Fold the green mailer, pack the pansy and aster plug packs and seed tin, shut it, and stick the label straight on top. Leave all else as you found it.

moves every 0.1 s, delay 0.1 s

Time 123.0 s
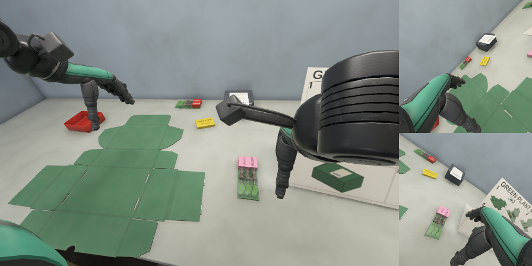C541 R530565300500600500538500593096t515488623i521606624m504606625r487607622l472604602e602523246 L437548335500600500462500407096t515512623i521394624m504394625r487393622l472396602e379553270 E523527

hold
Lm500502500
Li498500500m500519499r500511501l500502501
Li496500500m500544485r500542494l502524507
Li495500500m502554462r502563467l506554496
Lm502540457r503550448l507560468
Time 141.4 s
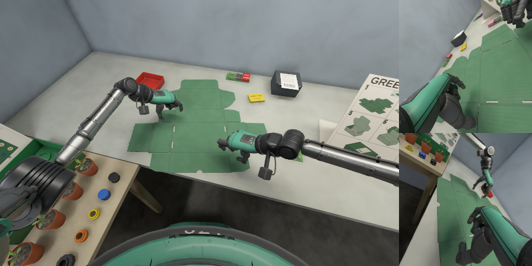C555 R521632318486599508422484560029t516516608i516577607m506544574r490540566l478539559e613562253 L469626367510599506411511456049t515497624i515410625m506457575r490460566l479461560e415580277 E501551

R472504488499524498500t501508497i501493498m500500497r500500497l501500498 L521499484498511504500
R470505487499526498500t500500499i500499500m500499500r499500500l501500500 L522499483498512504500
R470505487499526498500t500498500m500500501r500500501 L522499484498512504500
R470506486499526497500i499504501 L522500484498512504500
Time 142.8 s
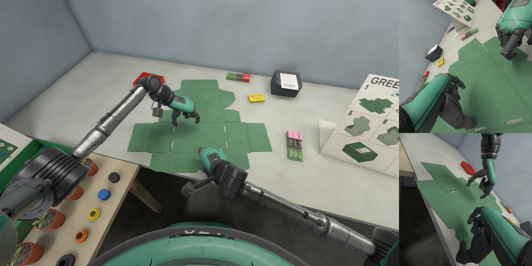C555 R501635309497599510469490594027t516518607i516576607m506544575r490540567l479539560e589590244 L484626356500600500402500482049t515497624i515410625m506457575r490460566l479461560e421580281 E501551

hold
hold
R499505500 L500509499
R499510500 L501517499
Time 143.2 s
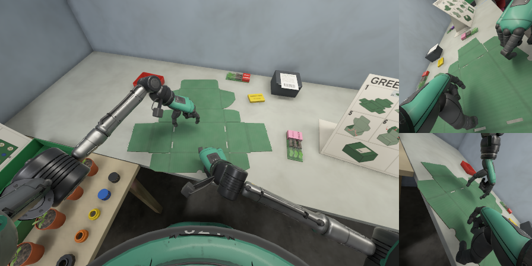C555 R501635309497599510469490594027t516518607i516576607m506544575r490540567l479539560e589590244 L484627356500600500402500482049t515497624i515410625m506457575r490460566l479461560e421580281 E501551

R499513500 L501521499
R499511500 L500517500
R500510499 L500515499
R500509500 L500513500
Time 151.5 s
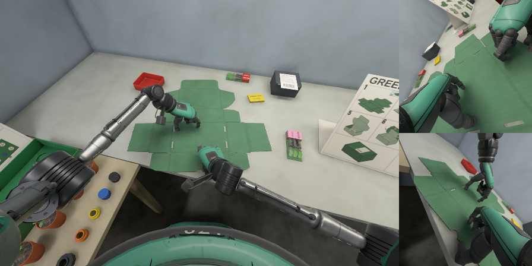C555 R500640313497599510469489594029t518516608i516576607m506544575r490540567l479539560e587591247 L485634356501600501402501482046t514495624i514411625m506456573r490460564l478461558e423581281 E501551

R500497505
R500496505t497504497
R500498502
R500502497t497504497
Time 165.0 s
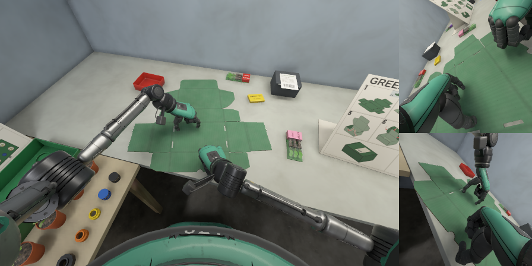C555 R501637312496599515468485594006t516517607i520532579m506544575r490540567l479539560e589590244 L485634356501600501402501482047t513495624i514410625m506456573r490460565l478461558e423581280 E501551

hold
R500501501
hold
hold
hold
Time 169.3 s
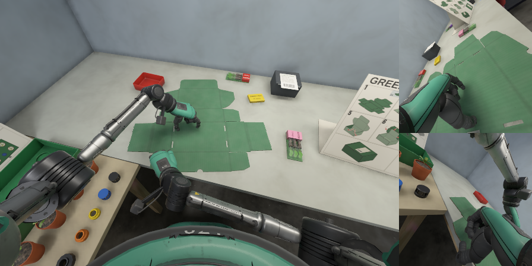C555 R457639311483594530452466581006t516517607i520532579m506544575r490540567l479539560e559599251 L485634356501600501402501482047t513495624i514410625m506456573r490460565l478461558e423581280 E501551

R500513508
R501505511
R500500510
hold
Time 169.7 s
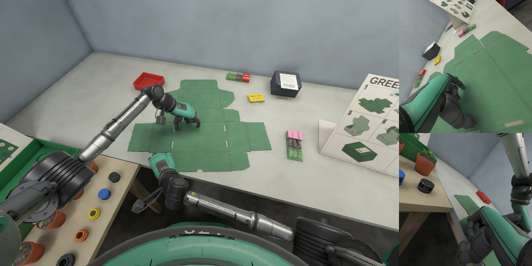C555 R456643313483594530452466581006t516517607i520532579m506544575r490540567l479539560e558598252 L485634356501600501402501482047t513495624i514410625m506456573r490460565l478461558e423581280 E501551

hold
hold
R500494501
R501488502
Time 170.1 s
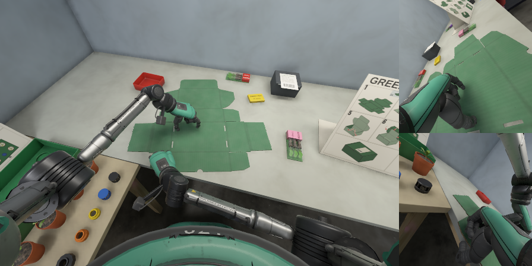C555 R456643314483594530452466581006t516517607i520532579m506544575r490540567l479539560e558598252 L485634356501600501402501482047t513495624i514410625m506456573r490460565l478461558e423581280 E501551

R503485504499500500500e505497508
R505486506498500499500
R510489508497500498500
R516492509496501498500
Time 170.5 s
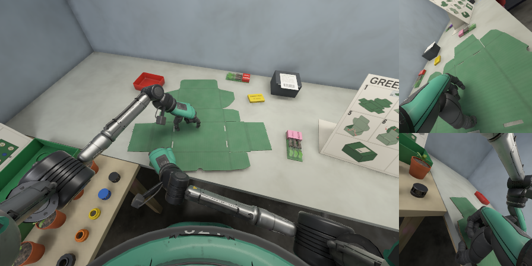C555 R458637315484595528452467581006t517517607i520532579m506544575r490540567l479539560e560597255 L485634356501600501402501482047t513495624i514410625m506456573r490460565l478461558e423581280 E501551

R525495510495503497500
R533496510495504497500
R538496509496504498500
R539496508497505499500
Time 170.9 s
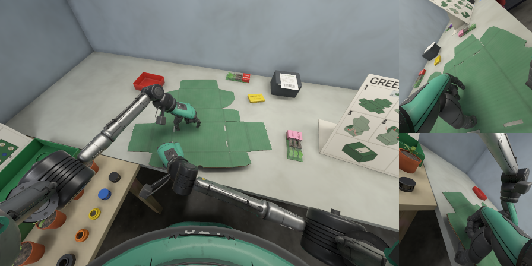C555 R469636318488597523454474585007t518516608i520532579m506544575r490540567l479539560e568596255 L485634356501600501402501482047t513495624i514410625m506456573r490460565l478461558e423581280 E501551

R539496507498505499500e528493497
R539495507498505499500
R540496506499505499500
R540496506499506499500
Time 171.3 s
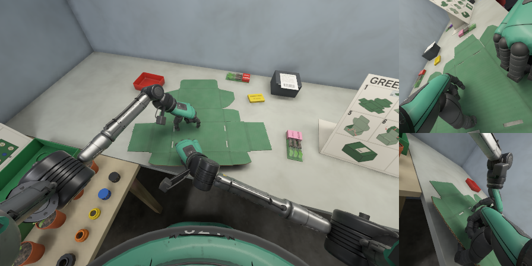C555 R484634320491597522460476589007t518516608i520532579m506544575r490540567l479539560e579593252 L485634356501600501402501482047t513495624i514410625m506456573r490460565l478461558e423581280 E501551

R538492505497507498500
R535489506494507498500
R522491505
hold
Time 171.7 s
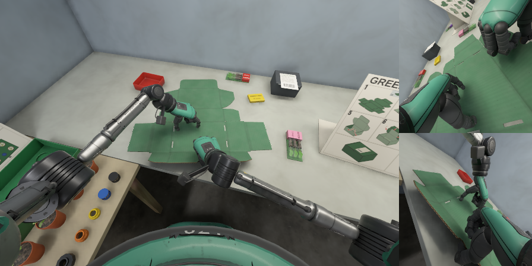C555 R499632321494598518468481593007t518516608i520532579m506544575r490540567l479539560e587590250 L485634356501600501402501482047t513495624i514410625m506456573r490460565l478461558e423581280 E501551

R502498502
hold
R501498504499500499500t499510499i502508513
R500490514497500499500t499510498i498534528
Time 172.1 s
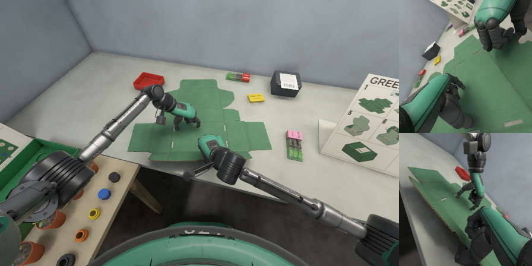C555 R500631321495598517468482593007t518517608i520534582m506544575r490540567l479539560e587590251 L485634356500600501402501482047t513495624i514410625m506456573r490460565l478461558e423581280 E501551

R501481525495500498500t498504498i498539525e495493526
R501480534495499498500i496532513
R503486537496499499500t498498499i497516503
R507493537499500500500t498499498
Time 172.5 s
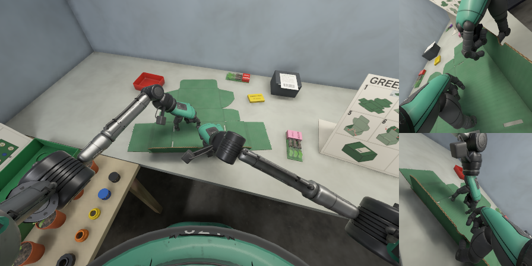C555 R501625332497599511467488594025t517519607i517574607m506544575r490540567l479539560e585587260 L485634356501600501402501482047t513495624i514410625m506456573r490460565l478461558e423581280 E501551

R512500536501500501500t497500498
R514507535502500501500t496500498
R515514534503500501500t496500499
R513521530504501501500
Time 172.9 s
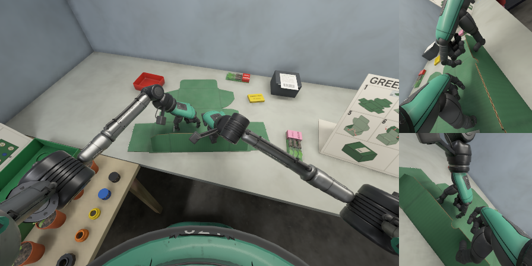C555 R505627345496599513467486594026t515519606i516576608m506544575r490540567l479539560e584585264 L485634356500600501402501482047t513495624i514410625m506456573r490460565l478461558e423581281 E501551

R512525525504500501500
R509519516
R506513507t497499500
R499497495499501499500
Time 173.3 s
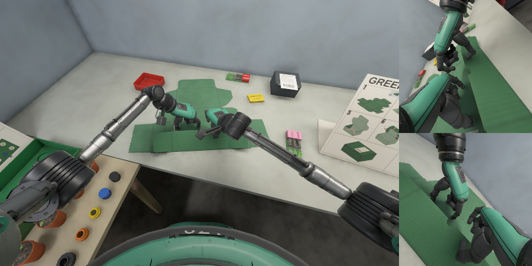C554 R507630351494598517468482593026t517519606i516576608m506544575r490540567l479539560e584585266 L485634357500600502402500482046t510494624i514409625m506456573r490460565l478461558e423581282 E501551

R494481483t496498500e506498498
R493469472497499498500t497497500
R498467466494498496500t500498500
R512474463492498493500
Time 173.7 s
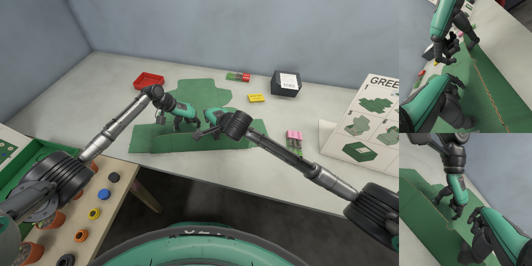C555 R506620340498599513467487594028t513517606i516576608m506544575r490540567l479539560e587584264 L485634356501600501402501483047t512495624i515410625m506456573r490460565l478461558e423581280 E501551

R524482463491498491500t502499500
R532487462490498490500t503500500
R531489464490498490500
R520493477493498493500
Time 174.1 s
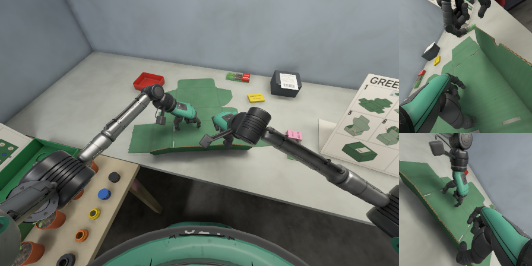C555 R518613325510600501464502593028t516517607i516576608m506544575r490540567l479539560e596579260 L485634356501600501402501483047t512495624i515409625m506456573r490460565l478461558e423581280 E501551

R507498491
hold
hold
hold
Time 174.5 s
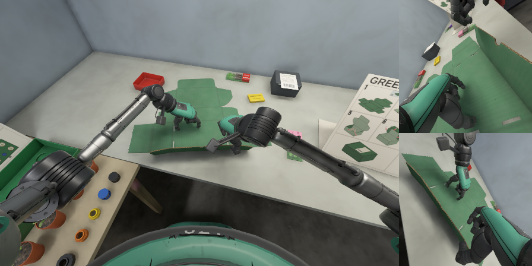C555 R520612322512599499463506593028t516517606i516576608m506544575r490540567l479539560e597578260 L485634356501600501402501483047t512495624i515409625m506456573r490460565l478461558e423581280 E501551

hold
R513501494497499496500t499495505i499506505
R525502487494497493500t499490512i499511514
R532502484493496492500t499488516i499511516
R532502484493496492500t501492511
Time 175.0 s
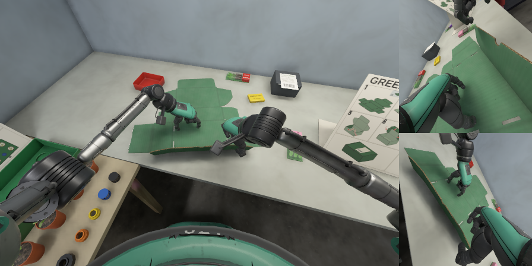C555 R527613318518598494461513591040t516510616i515586619m506544575r490540567l479539560e603574257 L485634356501600501402501483047t512495624i515409625m506456573r490460565l478461558e423581280 E501551

R531501483493496492500t500497505i500502503
R529501485493496492500
R519501491t499499501
Rt499499500
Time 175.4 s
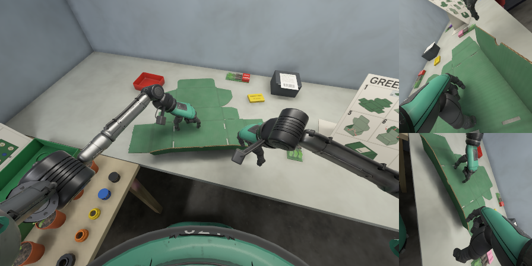C555 R540613311529595487458525588047t516505624i515590625m506544575r490540567l479539560e610568253 L485634356501600501402501483047t512495624i515409625m506456573r490460565l478461558e423581280 E501551

R500501501
hold
R499503502
R499516502
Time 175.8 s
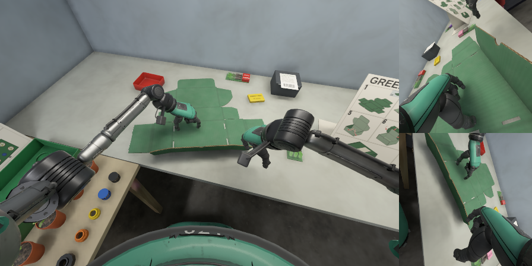C555 R540613311530595487458525587048t515504624i515590624m506544575r490540567l479539560e610568253 L485634356501600501402501483047t512495624i515409625m506456573r490460565l478461558e423581280 E501551

R500529503
R502527507501500501500
R504516514504500502500
R505505522507500503500
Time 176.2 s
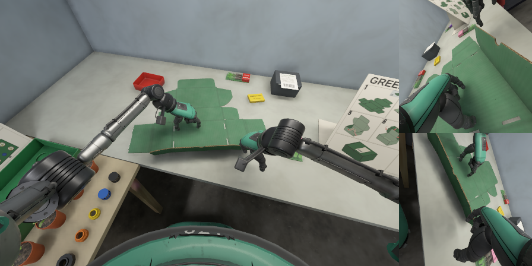C555 R541622312529595488458524588048t515504624i515590624m506544575r490540567l479539560e609569251 L485634356501600501402501483047t512495624i515409625m506456573r490460565l478461558e423581280 E501551

R505499528508500504500
R501496532509500504500e501497504
R496497533510500505500
R486498528510502506500
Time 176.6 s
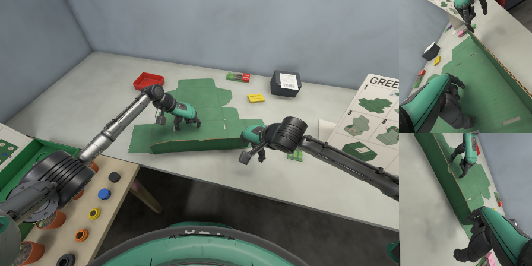C555 R542622323524597499457511590047t515504624i515589625m506544575r490540567l479539560e609569252 L485634356501600501402501483047t512495624i515409625m506456573r490460565l478461558e423581281 E501551

R478499523508504507500
R472499515504509508500i500505500
R468498510500513509500i500508500
R467499503497515509500i500511500
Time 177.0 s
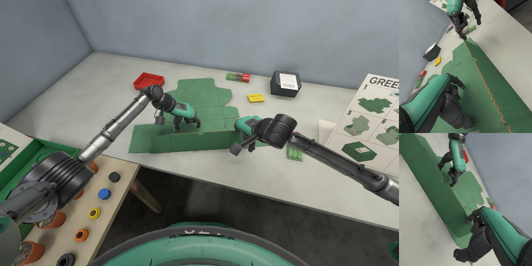C555 R533621331514599506465499594044t515504624i515582625m506544575r490540567l479539560e602576255 L485634356503600502402503483047t512495624i514409625m506456573r490460565l478461558e422582280 E501551

R468500498497514508500i500512499
R480501497498509505500i500508499 Lt503502500i500499500m500500501r500500502l500500501
R491500499 Lt504502500
R499501501 Lt504503501m500500501
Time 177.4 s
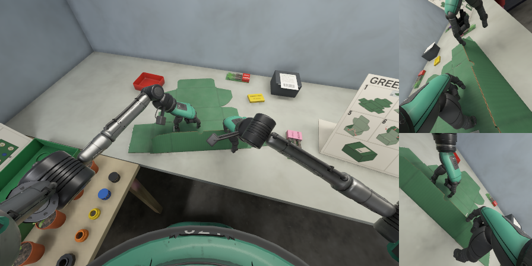C555 R522621330506600502480500598049t515504624i515592624m506544575r490540567l479539560e595582257 L485634356501600501401501483047t512495624i515409625m506456573r490460566l478461559e423581280 E501551

hold
Rt500501498i500497496 Lt505504501
R498503502t500505493i500489488
R495505502499500501500t501511485i501486484 Lt506504500
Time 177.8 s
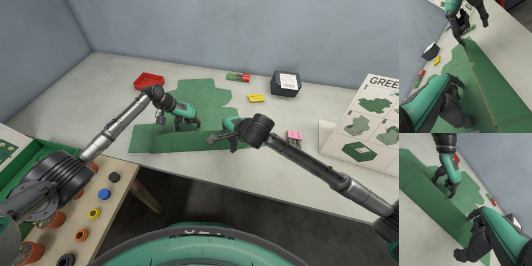C555 R522621330506600502480499598046t515505623i515589622m506544575r490540567l479539560e595582257 L485634356500600501401500483047t513495625i515410625m506456574r490460566l478461559e423581281 E501551

R494506502t501510485i501489488 Li500499501
R494506501500500501500t502511490i502490495 Lt507505500
R494506501500500501500t501511496i501490499 Lt507505500
R494507501499500501500t501510499i501488501
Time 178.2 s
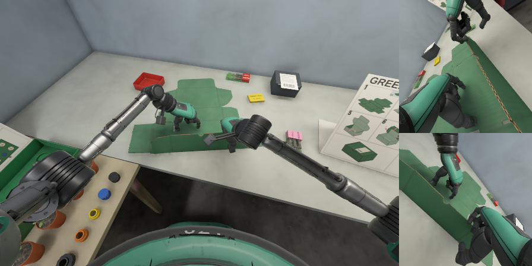C555 R520622330504600502480499598024t517519607i517572607m506544575r490540567l479539560e593583257 L485634356501600501401501483048t515496625i515410626m506456574r490460566l478461559e423581281 E501551

R494507501499500501500t501509500i501496501 Lt505504500i499498500
R494508501t501506500i501496501
R494508501498500501500t500504500i500497500
R494509501t499497499i500497499r500500499 Lt503502500i500498499
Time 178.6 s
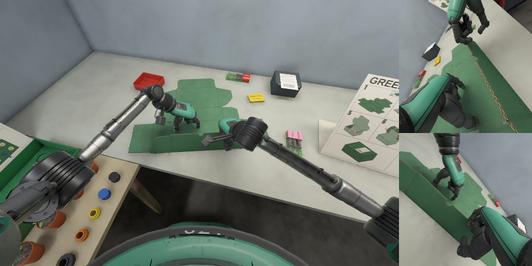C555 R518623331503600502481498598010t518530607i517565608m506544574r490540567l479539560e592584257 L485634356501600501401501483050t517498625i515410626m506456574r490460566l478461559e423581281 E501551

R495510500498499501500t500502497i502490496m500500498r500500497l500500498 Lt502502500
R495506502t501511494i503485493m500500497l500500497
R495505502500500501500t502517492i503483491m500500497r500500497l501500497
R494505502t502513495i502492496m500500497r500500497l501501497 Lt501501500
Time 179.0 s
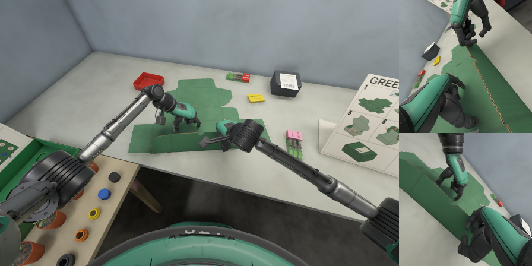C555 R515626330501600501480499598000t518536603i520551602m506544572r490540564l479539558e590585257 L485634356501600501401501483050t517499625i515410625m506456574r490460566l478461559e423581281 E501551

R496504502499500501500t500495504i498513506m500500503r500500502l500500502 Li500498500
Ri497512506m500500503r500500502
Rt499493504m500500504 Lt500500499
Ri497504502r500500502
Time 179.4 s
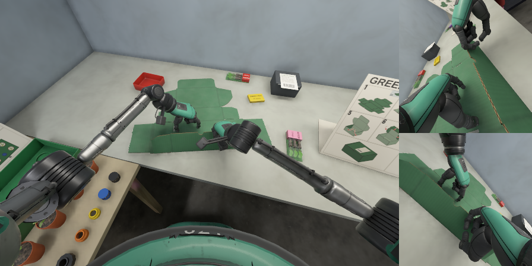C555 R514627330500600501480499598002t518535605i520560607m506543574r490540564l479539559e590586257 L485634356501600501401501483050t517498625i515409625m506456574r490460566l478461559e423581281 E501551

Ri498502501l500500501
Rt500497500i498504500
Rt500492500i497511499 Lt499500500
R500501503t499488501i496518499 Lt499500501
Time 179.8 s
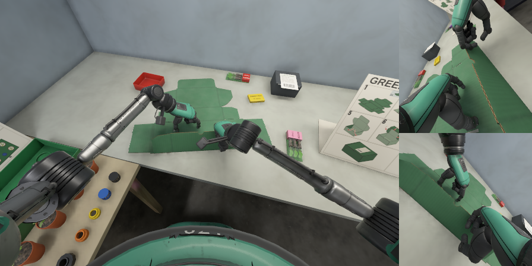C555 R514627330500600501480499598007t517531606i518563608m506543575r490540566l478539560e590586257 L485634356501600501402501483050t516498624i515408625m506456574r490460566l478461559e423582280 E501551

Rt498489501i496518498 Lt499499501
Rt498492500i496514498 Li501500501
Lt499499500
Rt500498500 Lt498499500
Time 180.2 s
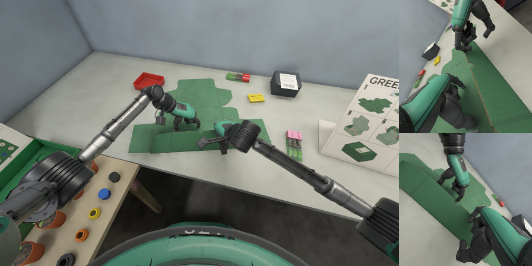C555 R514627330500600501480499598030t516518607i515583606m506543575r490540566l478539560e590586257 L485634356501600501402501482050t516498624i515409625m506456574r490460566l478461559e423582280 E501551

Rt501500500i498500501
Ri498498501
R500501504i498496501 Li501500500
R500501505i499495501 Lt497498501
R500501507i499495501
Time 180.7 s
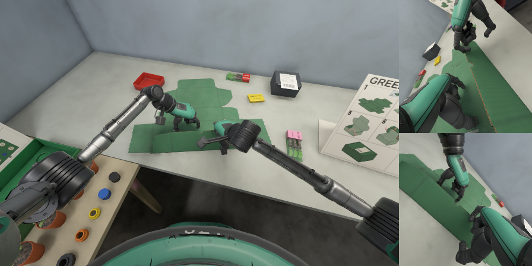C555 R514627331500600501480499598030t516518607i515582607m506543575r490540566l478539560e590586258 L485634356501600501402501482050t516498624i515409626m506456574r490460566l478461559e423582280 E501551

R500499508i499495500 Li501500500
R500494509i499496500
R501486511500499500500 Lt497498500
R505477520500495500500
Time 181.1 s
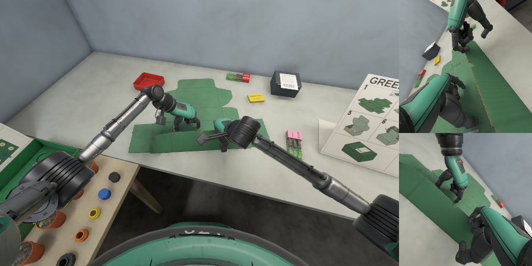C555 R514625333500600501480499598026t516518607i516575607m506543575r490540566l478539560e589585260 L485634356501600501402501482050t516498625i515409625m506456574r490460566l478461559e423581281 E501551

R512473531501489501500 Li501500500
R519480543502483501500i500501500 Lt497497500
R525490549502479501500
R527496553502477502500
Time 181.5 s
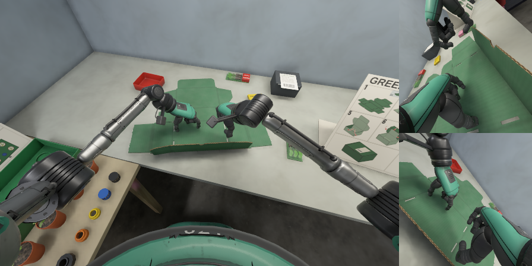C555 R520616346499600502463497593027t516518607i516576608m506543575r490540566l478539560e593578267 L485634356500600501402501482050t516498625i515409625m506456574r490460566l478461559e423581280 E501551

R528500553503477502500 Lt498497500
R526510551504478503500
R524523547503480502500
R522534543503482502500 Li501501500
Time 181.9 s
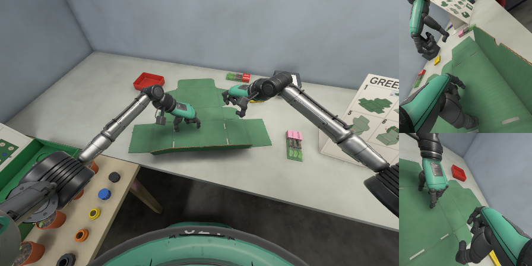C555 R530618366495600505435493576027t516518607i516576608m506543575r490540566l478539560e591572276 L485634356501600501402501482050t516498624i515409625m506456574r490460566l478461559e423582280 E501551

R520539539502484501500
R517538532502487501500 Li501501501
R512534526502490500500 Lt498496500
R508531518502493500500
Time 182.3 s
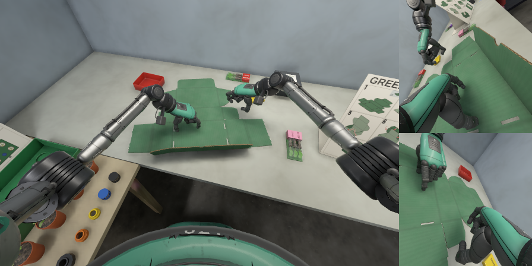C555 R538632380492599506421490560027t516518607i516576608m506543575r490540566l478539560e576569287 L485634356501600501402501482050t516498624i515409625m506456574r490460566l478461559e423582280 E501551

R503528510
R498522503
R491513500 Li500502500
R489505501
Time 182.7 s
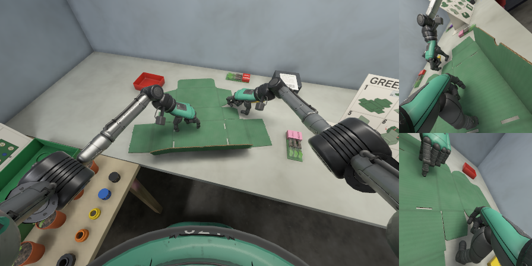C555 R538641383491599507418489556027t516518607i516576608m506543575r490540566l478539560e567567291 L485634356501600501402501482050t516498624i515409626m506456574r490460566l478461559e423582280 E501551

R492502501
hold
Rt500501499 Lt499495501i501502501
hold
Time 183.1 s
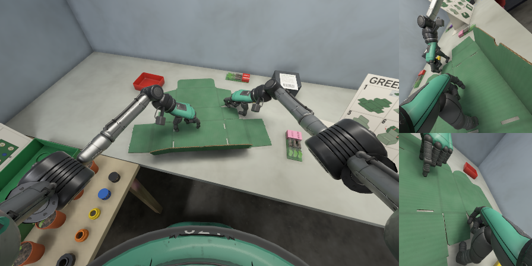C555 R536642383492599507418489556028t515517607i516576608m506543575r490540566l478539560e567568291 L485634356501600501402501482050t516498624i515409625m506456574r490460566l478461559e423582280 E501551

R497500501t501501499 L498513499
R497496501 L500514501t499494501
R498496501499499500500 L501514502
R503500501
R505504502t503501499
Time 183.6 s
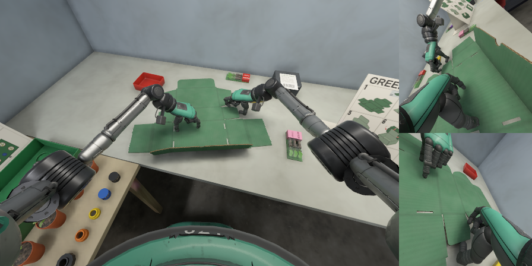C555 R536640383492599507418489556028t515517607i516576608m506543575r490540566l478539560e568568291 L485634357502600501402502482051t517500624i516411626m506456574r490460566l478461559e423581281 E501551

R504507502499501499500 Lt498491501
R499507502t500499500 Li499499499
R494505501499500499500t499499500 Lt497491500
R492501502 Lt497490500
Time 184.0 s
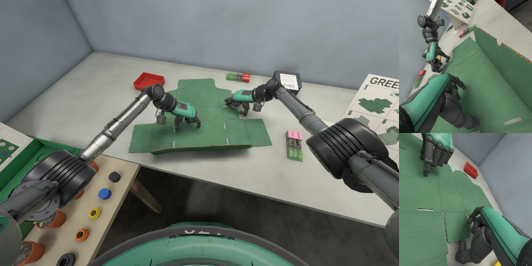C555 R537642383492600506418490556027t517518606i516576608m506543575r490540566l478539560e567567292 L485634357501600501402501483051t518500625i516411625m506456574r490460566l478461559e424581281 E501551

R494495502501500502500 Li499499500
R495490502502500503500t501501500 Li499498500
R494486501 Lt498489500
R491483501499500500500
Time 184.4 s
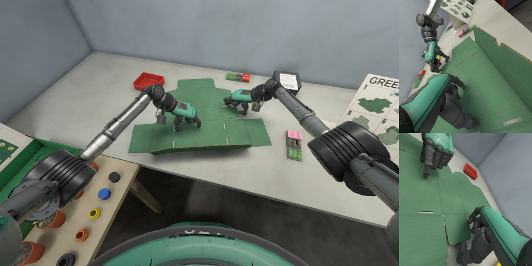C555 R535639383491599508418488556029t514516607i516576608m506543575r490540566l478539560e570569289 L485634357501600500402501483050t517499624i516411625m506456574r490460566l478461559e423581281 E501551

R488482501497500498500t503502499 Lt497489501i498497501
R488486501496500497500
Rt504503499
Rt504503499 Lt498492500i498496500
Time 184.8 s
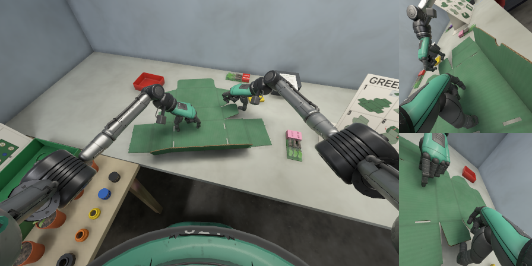C555 R533632383494600505418492556028t514517607i516576608m506543575r490540566l478539560e572568290 L485634357501600501402501483046t516495625i515411626m506456574r490460566l478461559e424581281 E501551

R496503502t505502499 Lt499494500i499495500
R496503502500500500500 Lt499495500i499495499
Li499494499
Rt504501499 Lt500498500
